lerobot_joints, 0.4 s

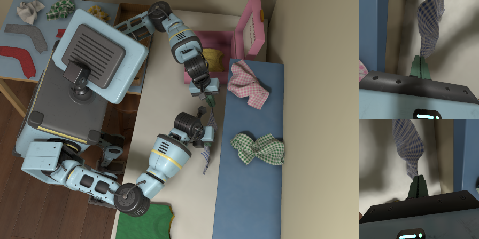R joints 135 24 -86 89 86 -85 -25, 600 -73 1052, 37 11 -92, 93 0 38, 2. L joints 139 31 -92 93 93 -76 -30, 599 100 1055, 37 -20 -91, -92 1 -38, 1. Torso joints 367. Base. Camera 578 -639 2399, -7 43 -90, 99 13 -1
{"right_j1.pos": 135.3, "right_j2.pos": 24.0, "right_j3.pos": -86.4, "right_j4.pos": 89.0, "right_j5.pos": 86.4, "right_j6.pos": -85.3, "right_j7.pos": -25.4, "right_grip.pos": 1, "left_j1.pos": 139.1, "left_j2.pos": 31.1, "left_j3.pos": -91.7, "left_j4.pos": 92.7, "left_j5.pos": 92.7, "left_j6.pos": -76.4, "left_j7.pos": -29.7, "left_grip.pos": 1, "t1.pos": 367.3, "forward.pos": 0.0, "left.pos": 0.0, "turn_left.pos": 0.0}

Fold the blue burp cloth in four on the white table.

{"right_j1.pos": 134.0, "right_j2.pos": 26.1, "right_j3.pos": -86.9, "right_j4.pos": 94.0, "right_j5.pos": 84.9, "right_j6.pos": -84.4, "right_j7.pos": -22.4, "right_grip.pos": 1, "left_j1.pos": 138.9, "left_j2.pos": 33.4, "left_j3.pos": -93.7, "left_j4.pos": 97.6, "left_j5.pos": 91.6, "left_j6.pos": -74.3, "left_j7.pos": -27.0, "left_grip.pos": 0, "t1.pos": 366.7, "forward.pos": -0.1, "left.pos": 0.0, "turn_left.pos": 0.0}
